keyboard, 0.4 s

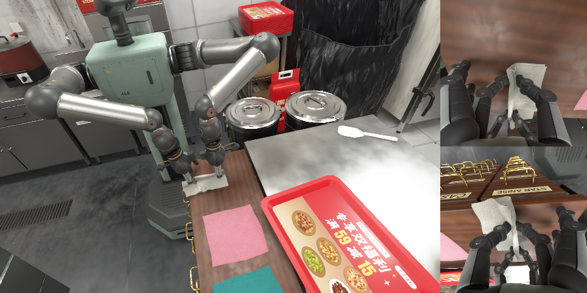R -187 721 608, 24 97 4, -19 1 98, 0, tips 0 -12 146, 23 79 145, 0 6 147, -23 79 144. L -87 722 628, 0 100 0, 20 0 -98, 0, tips 0 10 145, 23 -79 144, 0 -7 147, -23 -79 145. Camera 729, -7 67 73, 99 11 0

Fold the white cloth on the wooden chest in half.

R> z50 thumb 0 -26 2 index 0 17 -12 middle 0 31 3 ring 0 17 -12 L> a1 w1 z50 thumb 0 25 2 index 0 -16 -10 middle 0 -30 3 ring 0 -16 -12
